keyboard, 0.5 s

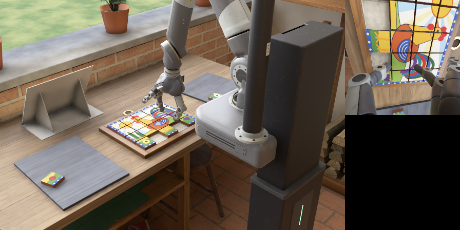R -28 843 1511, -9 99 9, -69 -13 72, 60, tips 0 -43 176, 30 115 165, 0 41 178, -30 115 165. Base. Camera 906, -1 49 87, 100 2 0

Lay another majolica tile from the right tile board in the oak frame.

> d63 r11 w62 k6 e24 l3 z2 index 0 6 -6 ring 0 7 -6
